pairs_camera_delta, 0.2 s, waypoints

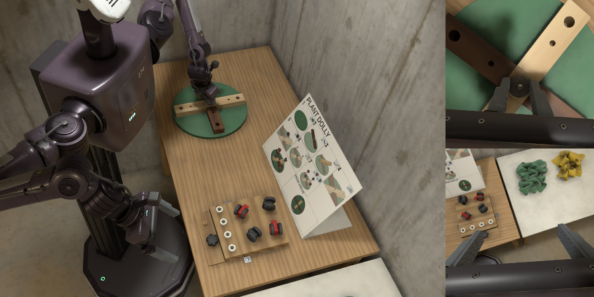R -117 202 1043, 62 48 61, 4 77 -64, 110. L -54 -201 1845, 17 41 90, 76 53 -39, 29. Base. Camera 1393, 3 -62 -79

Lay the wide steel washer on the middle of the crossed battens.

R: position x=+0 y=+0 z=+0 rotation rx=+0.0 ry=+0.1 rz=+0.0 | L: position x=+0 y=+2 z=+3 rotation rx=-0.3 ry=-0.1 rz=+0.7 grip=-5 | base forward=+0 left=+0 turn_left=+0.0
